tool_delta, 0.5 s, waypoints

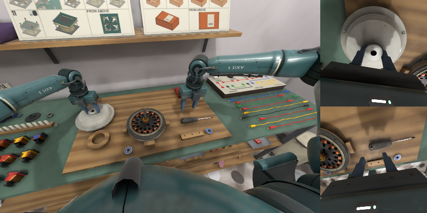R 139 371 376, 0 100 0, 98 0 22, 50. L -372 432 404, 0 100 0, 99 0 12, 47. Base. Camera 517, 0 70 71, 100 0 0

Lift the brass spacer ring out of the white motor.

R500500500 L499500498500500500517 B500500500
